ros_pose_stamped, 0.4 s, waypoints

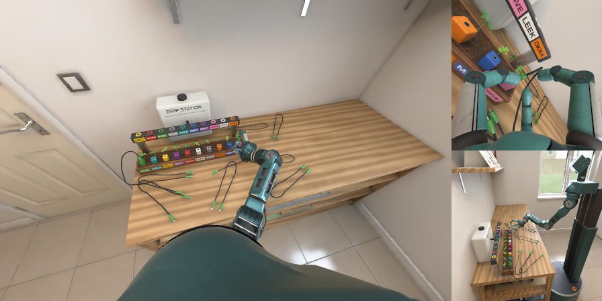R 633 -233 122, 98 1 -21, 11 -87 49, 30, tips 0 -21 137, 25 14 140, -18 10 136. Base. Camera 105 -18 708, 62 -15 -77, -24 -97 0
pose: {position: {x: 0.6332, y: -0.2331, z: 0.1224}, orientation: {x: 0.751, y: 0.204, z: 0.608, w: 0.159}}
gripper: {position: 0.0302}
thumb: {thumb_x: 0.0000, thumb_y: -0.0207, thumb_z: 0.1365}
index: {index_x: 0.0249, index_y: 0.0144, index_z: 0.1404}
middle: {middle_x: -0.0179, middle_y: 0.0103, middle_z: 0.1359}
base: {forward: 0.0000, left: 0.0000, turn_left: 0.000}

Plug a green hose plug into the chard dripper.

pose: {position: {x: 0.5836, y: -0.2343, z: 0.1490}, orientation: {x: 0.749, y: 0.203, z: 0.610, w: 0.160}}
gripper: {position: 0.0251}
thumb: {thumb_x: 0.0000, thumb_y: -0.0212, thumb_z: 0.1369}
index: {index_x: 0.0179, index_y: 0.0104, index_z: 0.1364}
middle: {middle_x: -0.0177, middle_y: 0.0107, middle_z: 0.1364}
base: {forward: -0.0001, left: 0.0000, turn_left: -0.001}
